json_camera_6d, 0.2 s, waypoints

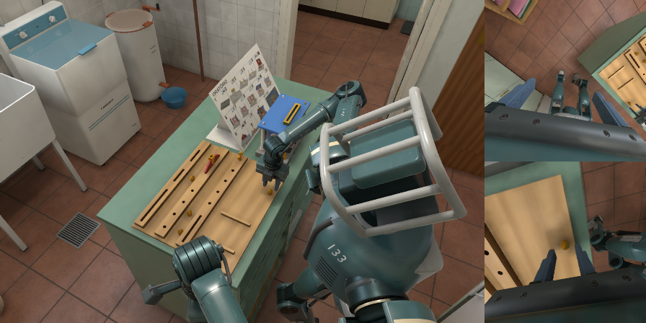R 108 89 1317, 1 66 75, 88 35 -31, 36. L -68 289 690, 1 66 75, -5 -75 66, 110. Base. Camera 1108, -1 -66 -75
{"right": {"position": [0.108, 0.089, 1.317], "rotation": [0.466, -0.667, 0.581, 0.885, 0.347, -0.311], "gripper": 0.036}, "left": {"position": [-0.068, 0.289, 0.690], "rotation": [-0.998, 0.045, -0.032, -0.055, -0.746, 0.663], "gripper": 0.110}, "base": [0.000, 0.000, 0.000]}

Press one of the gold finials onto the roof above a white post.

{"right": {"position": [0.107, 0.096, 1.325], "rotation": [0.466, -0.662, 0.587, 0.885, 0.345, -0.314], "gripper": 0.036}, "left": {"position": [-0.068, 0.289, 0.690], "rotation": [-0.998, 0.045, -0.032, -0.055, -0.746, 0.663], "gripper": 0.110}, "base": [0.000, 0.000, 0.000]}
